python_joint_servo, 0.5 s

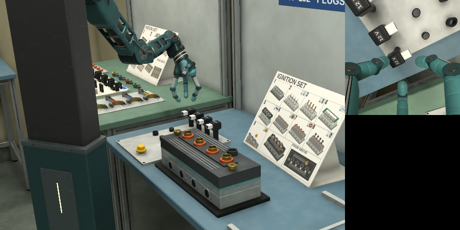R joints 3 36 59 -40 -96 -91, 564 -96 133, 0 0 -100, 11 99 0, 50, tips 0 -33 153, 29 17 153, -29 17 153. Torso joints 845. Base. Camera -1177 -884 715, 85 42 -33, 42 -90 -6
arm.servo_j([0.054, 0.630, 1.036, -0.701, -1.683, -1.589])
arm.gripper.move(0.050)
arm.move_thumb(0.000, -0.033, 0.153)
arm.move_index(0.029, 0.017, 0.153)
arm.move_middle(-0.029, 0.017, 0.153)
torso.move(0.845)
base.move(0.000, 0.000, 0.000)

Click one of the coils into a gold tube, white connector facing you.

arm.servo_j([0.059, 0.632, 0.967, -0.698, -1.629, -1.546])
base.move(0.000, 0.000, 0.001)
